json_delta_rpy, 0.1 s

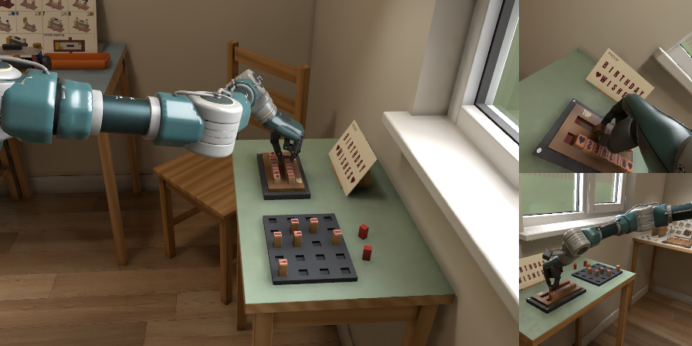R 714 -184 50, 2 -2 -100, 74 -67 3, 4, tips 16 32 125, 16 58 126, 6 45 62, -10 43 56, -22 42 51. Base. Camera -125 -894 687, 61 59 -53, 71 -71 3

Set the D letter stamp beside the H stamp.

{"arm": {"position": {"x": -0.1, "y": -0.4, "z": -2.0}, "grip": 0.00}}
